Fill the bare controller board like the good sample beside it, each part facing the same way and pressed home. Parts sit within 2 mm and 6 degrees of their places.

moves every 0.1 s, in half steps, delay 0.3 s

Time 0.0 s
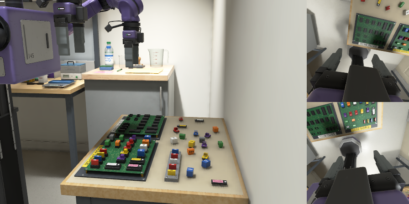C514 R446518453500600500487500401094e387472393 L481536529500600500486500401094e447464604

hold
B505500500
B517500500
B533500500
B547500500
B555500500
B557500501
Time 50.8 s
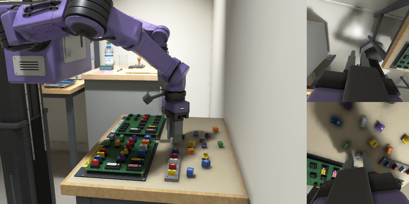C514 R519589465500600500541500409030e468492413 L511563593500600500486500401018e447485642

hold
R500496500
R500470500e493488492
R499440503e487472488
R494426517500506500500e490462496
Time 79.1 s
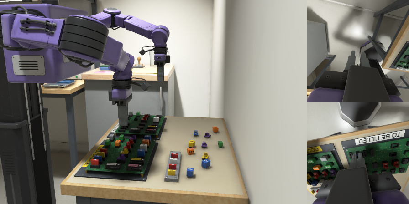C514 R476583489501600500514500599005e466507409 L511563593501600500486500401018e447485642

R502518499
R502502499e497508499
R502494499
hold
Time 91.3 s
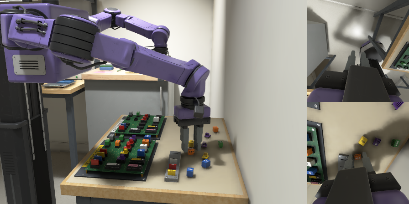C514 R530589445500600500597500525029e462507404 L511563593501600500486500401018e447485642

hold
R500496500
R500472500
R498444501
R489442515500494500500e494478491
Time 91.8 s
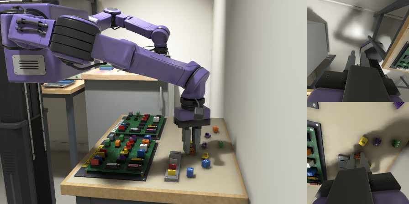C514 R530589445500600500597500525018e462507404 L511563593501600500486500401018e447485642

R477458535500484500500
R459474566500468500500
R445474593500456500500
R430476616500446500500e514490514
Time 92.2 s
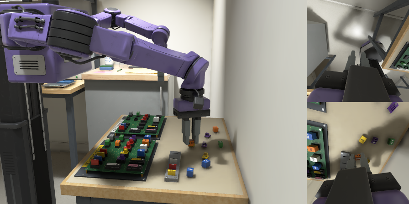C514 R529582446500600500596500526018e461504403 L511563593501600500486500401018e447485642

R421478631500440500500e522494523
R417486637501436502500e531500535
R415494639501436502500e537500545
R415500637501436502500e541502555
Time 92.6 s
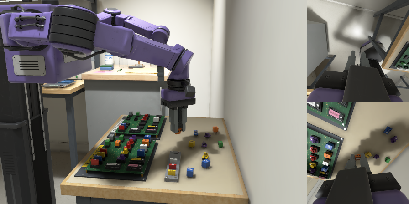C514 R518577464501600500584500554018e462502405 L511563593500600500486500401018e447485642

R415502637500436500500e546504568
R415500637500436500500e547506576
R417500637500436500500e547510585
R424498627501442502500e542510589
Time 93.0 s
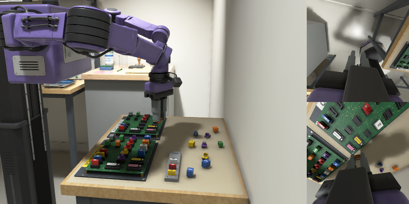C514 R505577485500600500562500578018e467502411 L511563593500600500486500401018e447485642

R431500614503448501500e534516585
R448506585503460501500
R462518560502472499500
R478530532502484499500
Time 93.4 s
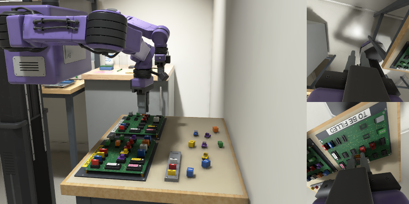C514 R490576509500600499527501596018e477503429 L511563593500600500486500401018e447485642

R491538514
R497532503
R500518500500500500500
hold
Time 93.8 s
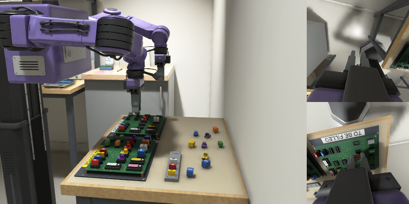C514 R485580517500600500514500599018e478505435 L511563593501600500486500401018e447485642

hold
hold
R500504500
R499508498
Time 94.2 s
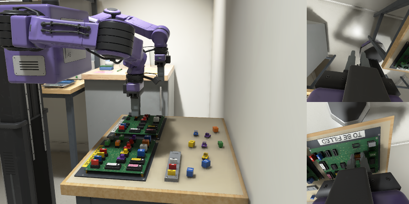C514 R485583517500600500514500599018e478508436 L511563593501600500486500401018e447485642

R499510498
R500508496
R500504500
R501504504
R501510502e500512504
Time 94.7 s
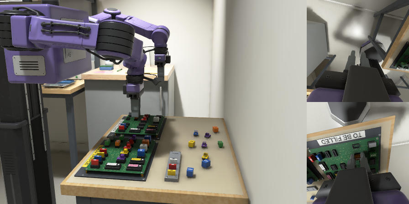C514 R485584517500600500514500599018e478508436 L511563593501600500486500401018e447485642

R500518500e498518501
R500524500
R500530500
hold
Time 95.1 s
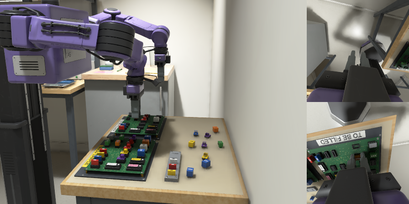C514 R485585517500600500514500599018e478509436 L511563593501600500486500401018e447485642

R500526500
R500512500
R500498500
R500494500
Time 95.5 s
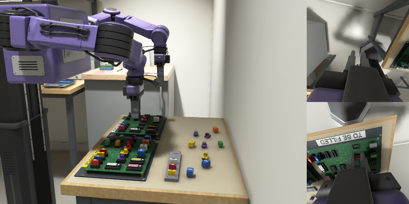C514 R485585517501600500514500599018e478510436 L510563593501600500486500401018e447485642

hold
hold
hold
hold
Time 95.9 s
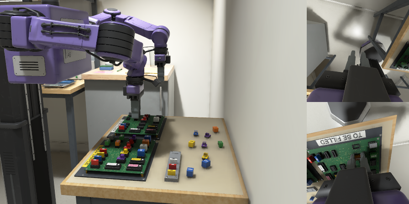C514 R485585517500600500514500599018e478509436 L511563593500600500486500401018e447485642

hold
R500494500500500500510
hold
hold
hold
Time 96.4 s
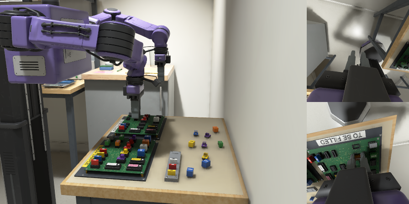C514 R485585517500600500514500599018e478509436 L511563593500600500486500401018e447485642

R500492500
R500474500e500490494
R509464494500508500500
R524468484500524500500
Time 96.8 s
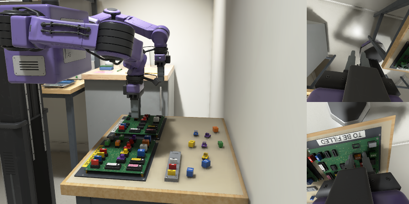C514 R485584517500600500514500599028e478508436 L511563593501600500486500401018e447485642

R551480467500548500497
R582492446500578500500e490482463
R607498429500602500500e489482461
R628500417500622500500e490484463
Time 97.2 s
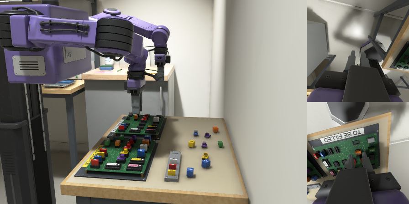C514 R488579515500600500525500597025e478505434 L511563593501600500486500401018e447485642

R637500411500630500500e491484473
R640502408500634500500e494488485
R642512407499634498500e501496497
R642526407499634498500e506506515
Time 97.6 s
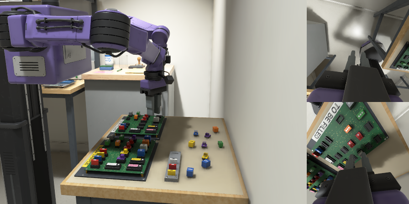C514 R505579505500600500572500569025e477503429 L511563593501600500486500401018e446486642

R635532412499630498500e511518528
R623524421500618500500
R601512434500598500500
R576504453499572498500
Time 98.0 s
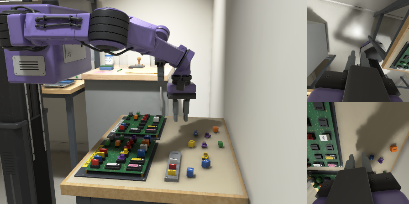C514 R529581489500600500600500497025e476502428 L511563593501600500486500401018e447485642

R548504470499546498500
R525504486499524498500
hold
hold
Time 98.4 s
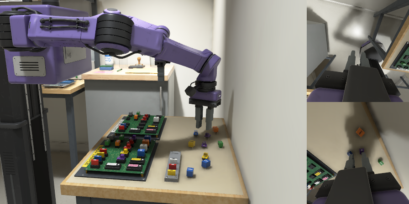C514 R547583478499600500582501443025e479505436 L511563593501600500486500401018e446486642

hold
R498512501500498500500
R498522501500496500500
R498530501
R500526500
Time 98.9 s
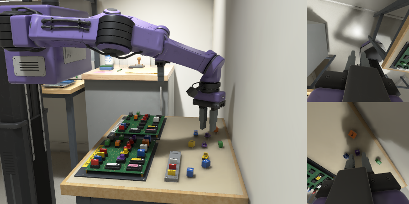C514 R548584477500600500579500439025e479505436 L511563593501600500486500401018e446486642

R500518500
R499510498500500500475
hold
R500500500
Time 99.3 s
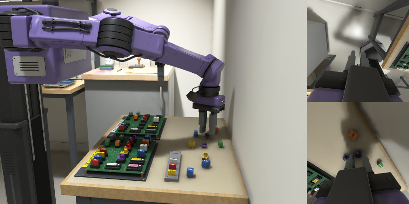C514 R548588478500600500580500440025e479507438 L511563593500600500486500401018e446486642

hold
R500496500
R498472501e498490490
R496446501500496500500e498476484
R485444512500484500500e496472480
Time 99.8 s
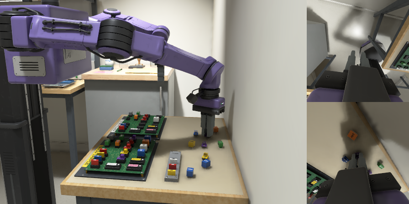C514 R548589478500600500580500440009e479507438 L511563593501600500486500401018e446486642

R471462529500466500500e498480484
R446482554500438500500e495484483
R423490578500410500500e497488486
R403484597500388500500e498490490
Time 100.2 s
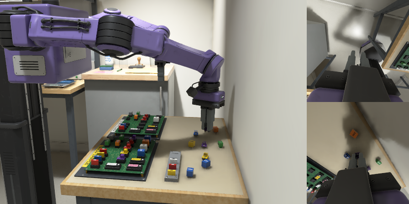C514 R547582478500600500582500443009e479505435 L511563593500600500486500401018e447485642

R390476606500374500500e501494497
R385474611500368500500e504498509
R384478613501366502500e507502523
R384490613499366503500e510510535
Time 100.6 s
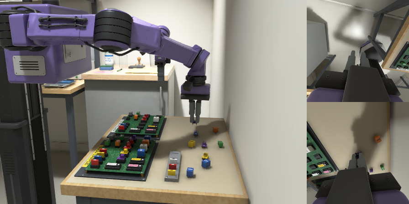C514 R534579491500600500600500493009e478502432 L511563593500600500486500401018e447485642

R387496612501368502500e510520546
R395498604500378500500e511524549 Le500498500
R406500593500392500500e508522553
R425510571500416500500e506524543 Le498506501
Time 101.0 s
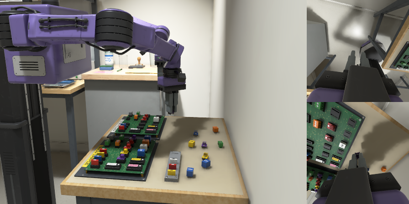C514 R517576508500600500582500558009e479502435 L511563593501600500486500401018e446485642

R447516551501440502500
R472530526503466501500
R487536511
R496530501
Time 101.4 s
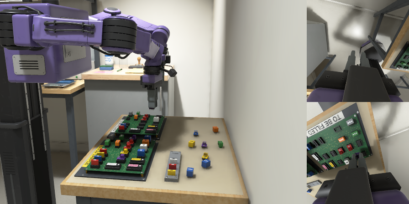C514 R499577525500600499524501597009e480507445 L511563593501600500486500401018e447485642

hold
R500504500500500500500
hold
hold
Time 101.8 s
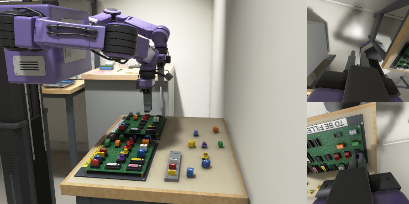C514 R496582527500600500514500599009e480510446 L511563593500600500486500401018e447485642

hold
R500506500
R500512500
R499512498
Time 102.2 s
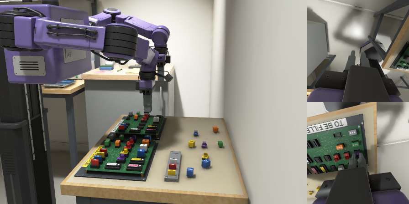C514 R496582527500600500514500599009e480510447 L511563593501600500486500401018e447485642

R500508496
R502504499
R501504504
R501508502e499508503
